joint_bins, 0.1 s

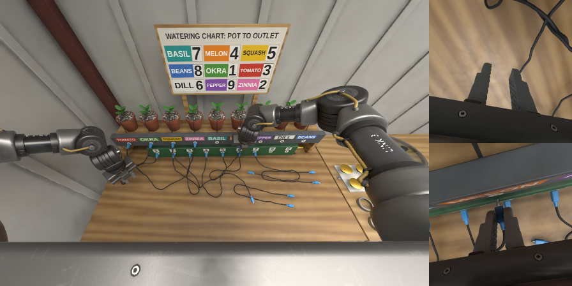R joints 85 17 -116 88 -55 -25 -22, 604 -141 149, 38 1 -93, 2 -100 0, 12. L joints 83 57 -117 112 -62 -21 14, 417 408 132, 7 8 -99, 78 -63 0, 27. Torso joints 909. Base. Head 0 52. Camera 125 0 778, 62 0 -79, 0 -100 0

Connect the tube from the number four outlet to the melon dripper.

128 127 128 123 129 131 125 0 128 128 128 128 128 128 128 62 128 128 128 128 128 128
